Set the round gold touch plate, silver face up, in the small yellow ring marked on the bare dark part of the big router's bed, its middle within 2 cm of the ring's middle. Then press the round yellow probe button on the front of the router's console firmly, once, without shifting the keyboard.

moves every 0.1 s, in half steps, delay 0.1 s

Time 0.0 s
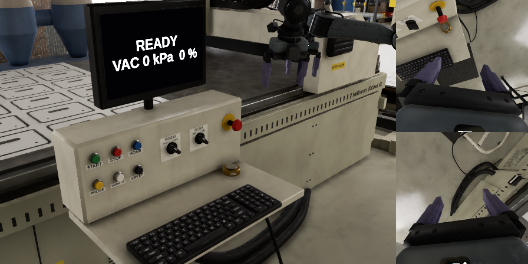C522 R600597633492599492400492501094e681555604 L560578526496599514598501521094e573485448

hold
R500504500 L500504500
R500514500e500514500 L500514500e500514500
R500528500e500532502 L500530500e500530500
R502542500e500542500 L502542500e500542500
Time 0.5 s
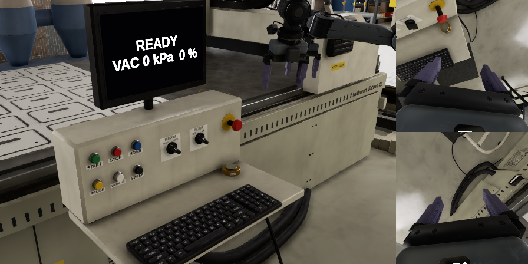C522 R600600633492599492400492501094e680557604 L559580526496599514598501521094e572486448

R500550500e499542496 L500550500e500544502
R498550500e499542496 L500548500e500544502
R500544500e500542498 L500544500e500544500
R502540500e502540500 L500540500e500540500
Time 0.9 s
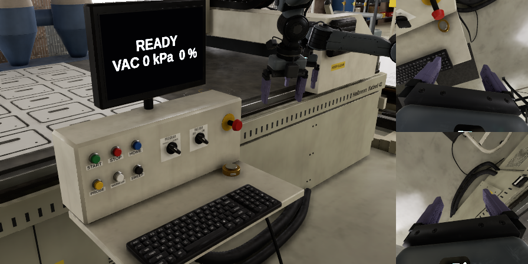C522 R600610633492599492400492501094e680566604 L560591526496599514598501521094e572496448

R500538500e500540500 L500538500e500538500
R500540500e500540500 L500540498e500540500
R500538500e500540500 L500538500e500540500
R500540500e500540500 L500538502e500540500
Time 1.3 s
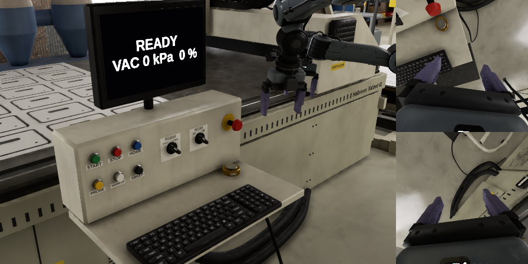C522 R600619633492599492400492501094e680575603 L560600526496599514598501521094e572505448

R500540500e500540500 L500540500e500540500
R500536500e500538502 L500536498e500538498
R500526500e500538508 L500526500e502532499
Re501522506 L500512500e502518499
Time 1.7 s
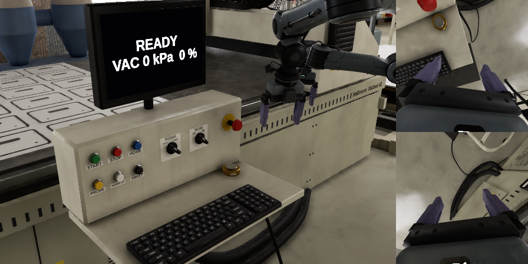C522 R600628633492599492400492501094e680584604 L560608526496599514598501521094e572514448

hold
hold
hold
hold
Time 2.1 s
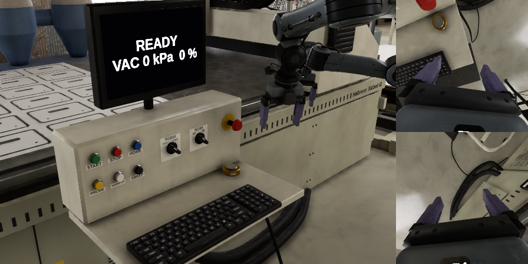C522 R600628633492599492400492501094e681586605 L559609526496599514598501521094e573516448

L492508498503496503500
L481514495508490508500
L473520493514484512500
L468526494517480514500
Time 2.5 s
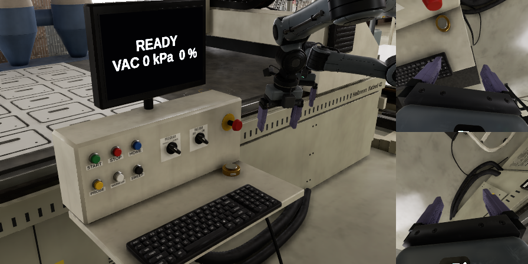C522 R600628633492599492400492501094e681586604 L557611525491598518596504526094e574514447

L466530498520478517500
L467532502522476518500
L469534507524476518500
L473536510524476518500
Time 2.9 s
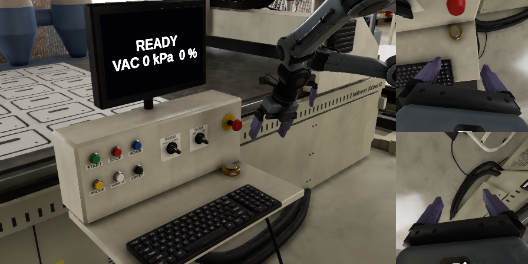C522 R600628633492599492400492501094e681586604 L549618525475592530589511543094e576509444

L476536515525476516500
L477538517527476517500
L481538520527476517500
L483536520525476514500
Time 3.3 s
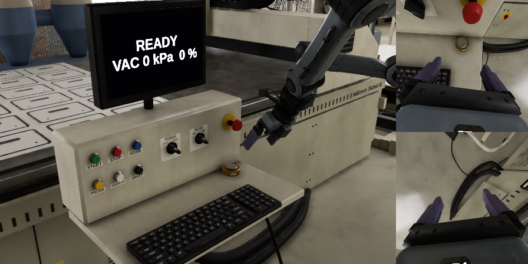C522 R600628633492599492400492501094e681586604 L544626528457581540578511561094e575514445

L484538523525476514500
L487538526527478515500
L490534524526480513500
L491530520522480512500
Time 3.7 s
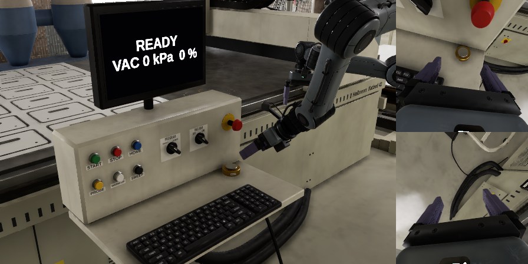C522 R600628633492599492400492501094e681586604 L541634534441567546565505576094e572529449

L492524517516484510500
L497518514513490507500
L499510506507494504500
hold
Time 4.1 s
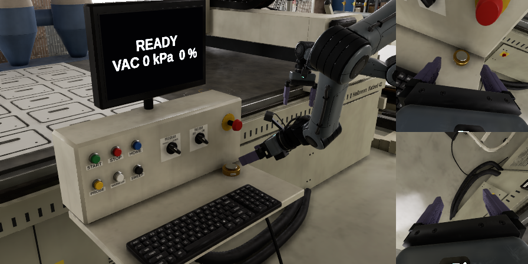C522 R600628633492599492400492501094e681586604 L539639537433558546557500582094e572543453

hold
L485514511
L472530522501500502500
L464540530
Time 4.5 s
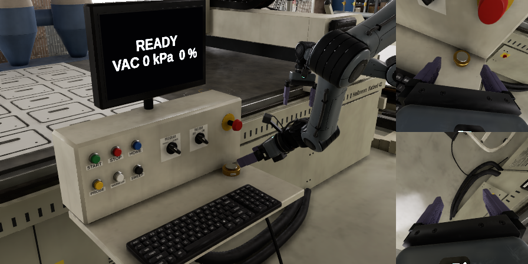C522 R600628633492599492400492501094e681586604 L537642538432557546556500583094e572545454

L459546533
L457544531
L463538526500500500460
L471530518500500500460
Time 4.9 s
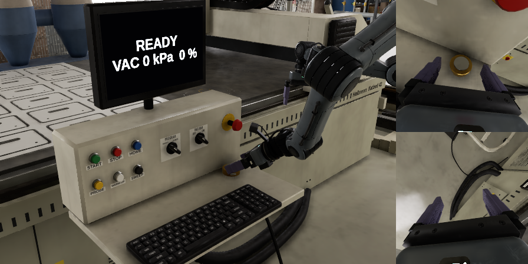C522 R600628633492599492400492501094e681587604 L528651545432556547556500583094e572554460

L480522514500500500460
L490510508
L497502503500500500460
L500500498500500500460
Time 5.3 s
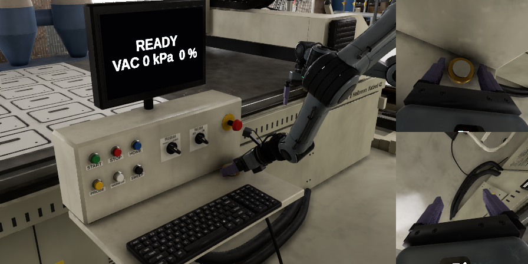C522 R600628633492599492400492501094e681586604 L524655548432556547556500583070e572559464

L500500498500500500460
L500500500500500500490
L500500500500500500490
L500500500500500500490
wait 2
L505486497
L510472492
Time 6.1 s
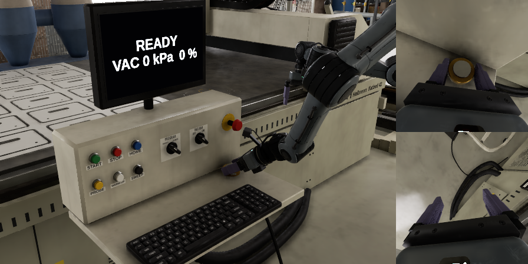C522 R600628633492599492400492501094e681586604 L525655547432556547556500583059e572559464

L515456487
L527448482
L544446480
L561452486
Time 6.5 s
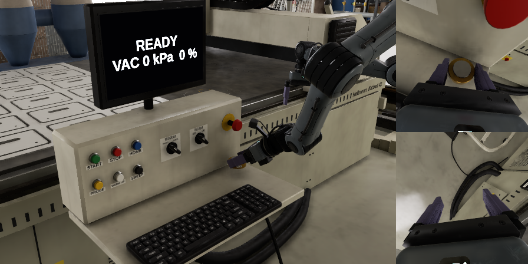C522 R600628633492599492400492501094e681586604 L530646544432556546556500583059e572552459

L567464521502504500500
L566476558502508500500
L562484581500508500500
R500500502 L556486590500508500500e498548541
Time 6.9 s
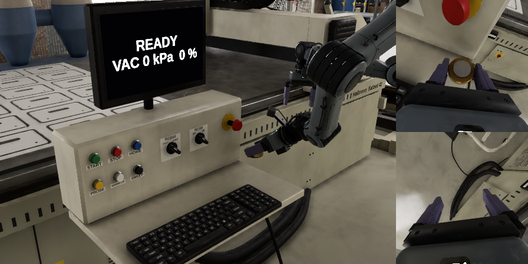C522 R600628633492599492400492501094e681586604 L545639551434556549559500580059e572551457

L547490592502510500500
L536494595502512500500
L523502598500512500500
L506506600500512500500
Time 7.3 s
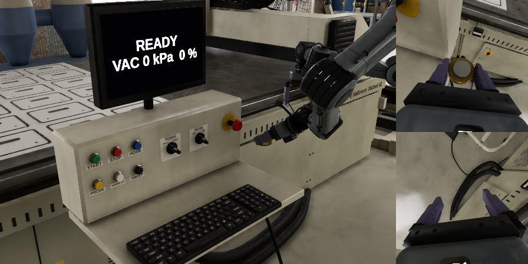C522 R600628633492599492400492501094e681587604 L554638572438556554565500576059e573562467

L487512594500512500500
L469514583500512500500
L461516565500510500500
L457514549500508500500
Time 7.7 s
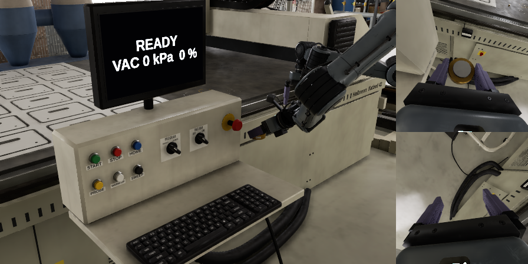C522 R600628633492599492400492501094e681587604 L550641592442556559572500570059e572569479

L463514534500506500500
L471510524500504500500
L485504511
L495498503
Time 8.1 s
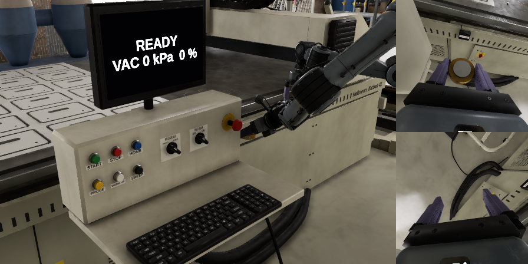C522 R600628633492599492400492501094e681587604 L543644599445557561574500567059e572571486

hold
hold
B503499496
B513495485
B526489471
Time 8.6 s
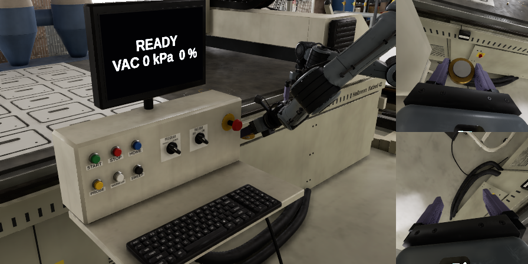C522 R600628634492599492400492502094e681587605 L543644600445557561575500566059e571571487

B538483457
B546479446
B551476440
B552476438
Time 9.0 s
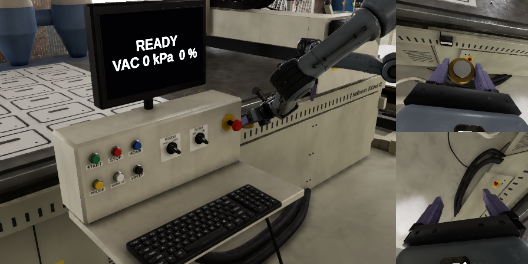C522 R608628660491599493401492514094e685587622 L547644634453557568582500557059e561571518

B550477441
B544480449
B534485460
B522490474
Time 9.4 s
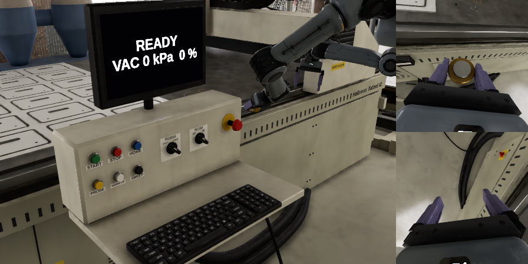C522 R626628698490599495405492531094e694587645 L561644683466557575591500541059e554571565

B509496489
B505501498
B510505499
B520507497
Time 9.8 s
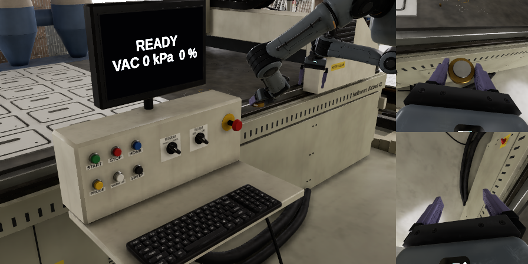C522 R632628706489599495407492536094e697587651 L567644694470557576593500537059e553571578

B530510495
B538512494
B545514492
B551517491
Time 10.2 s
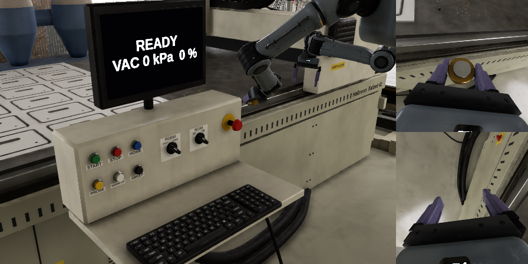C522 R625628717489599495408492537094e690587661 L560644706471557577594500535059e545571590

B556519491
B560519490
B563520490
B564521489
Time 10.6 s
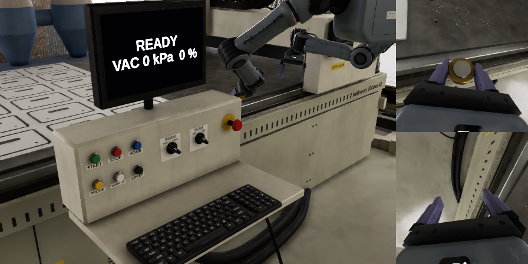C522 R612628738489599496409492540094e676587681 L547644729473557578595500533059e529571614

B563521489
B562520490
B560519490
B556518491
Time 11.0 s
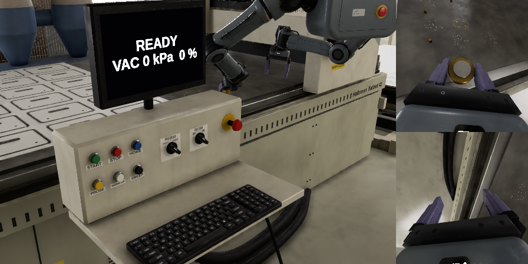C522 R599628764489599496410492543094e660587704 L533644757476557579596500529059e511571642

B552517492
B546515492
B538513493
B531510495
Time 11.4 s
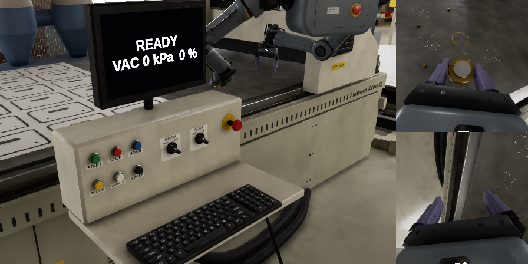C522 R588628786489599496411492545094e648587724 L522644780478557579596500527059e498571666

B523507496
B514505498
hold
hold
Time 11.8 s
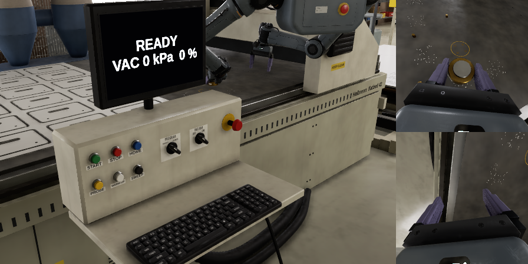C522 R584628796489599497412492546094e642587733 L517644792479557580597500526059e491571677

hold
hold
hold
hold
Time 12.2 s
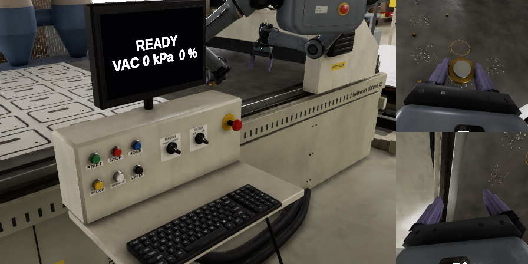C522 R584628795489599496412492546094e642587733 L518644790479557580597500526059e491571677

L500498500
hold
hold
hold
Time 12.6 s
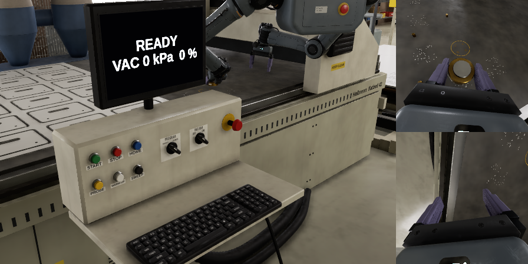C522 R584628795489599496412492546094e642587733 L518644791479557580597500526059e491571677

L494502517
L488508538
L485510554502500500500
L482514557
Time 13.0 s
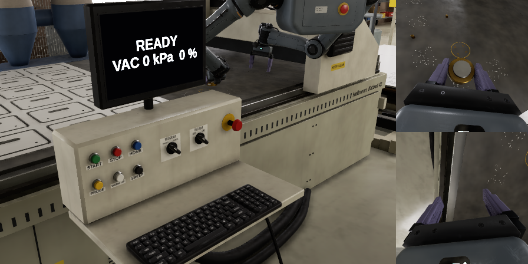C522 R584628795489599496412492546094e642587733 L516645795479557580597500526059e493572679

L480516563502500500500
L476516570504500501500
L478516571
L480520563
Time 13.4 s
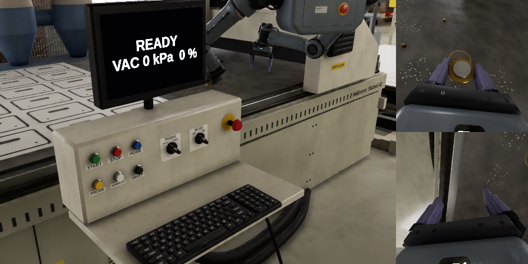C522 R584628795489599496412492546094e642587733 L512649809479555581597500526059e499575689

L484528550502500500500
L487532538
L492534523
L497530512
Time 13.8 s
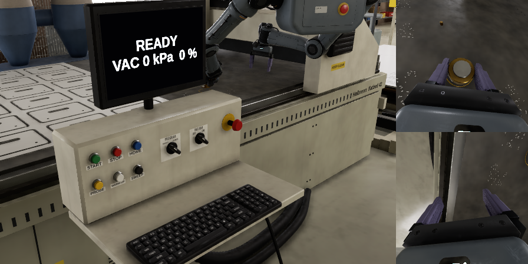C522 R584628795489599496412492546094e642587733 L508656821479554581597500525059e509578700

L497524503
L498516500
L500506500
L500502500
